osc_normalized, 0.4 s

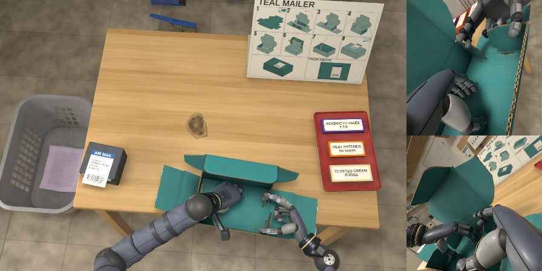R 399 -155 820, 14 98 -10, 99 -13 10, 87, tips 17 -1 125, 24 105 125, 4 96 128, -10 41 66, -22 39 59. L 437 -44 758, 4 1 -100, -61 79 -1, 53, tips 14 -12 124, 21 -79 126, 4 -81 125, -12 -82 121, -28 -84 109. Base. Camera 95 11 2124, 39 3 -92, 5 -100 -1

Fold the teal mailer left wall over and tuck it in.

[0.002, 0.004, 0.000, 0.003, 0.008, 0.001, -0.57, 0.037, 0.100, 0.006, 0.000, 0.000, 0.000, 0.000, 0.000, 0.000, 0.000, 0.000, 0.000, 0.000, 0.000, 0.000, 0.000, 0.000, 0.000, 0.000, 0.000, 0.000, -0.10, 0.000, 0.000, 0.000, 0.000, 0.000, 0.000, 0.000, 0.000, 0.000, 0.000, 0.000, 0.000, 0.000, 0.000, 0.000, 0.000, 0.000, 0.000]
